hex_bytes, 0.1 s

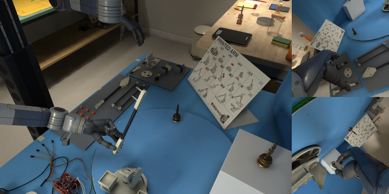R -108 669 519, 73 15 -67, 60 32 73, 16, tips 14 27 125, 24 58 125, 8 59 126, -10 43 55, -22 42 50. L -87 564 1127, 0 100 0, -87 0 50, 96, tips 15 12 123, 21 -106 124, 4 -106 125, -13 -107 122, -28 -104 102. Base. Camera 816, 0 65 76, 100 1 0

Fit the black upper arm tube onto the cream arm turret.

7F07A886C7B9771773FD5800800800800800800800800800800800800800800800800800800800800800000800800800800800800800800800800800800800800800800800800
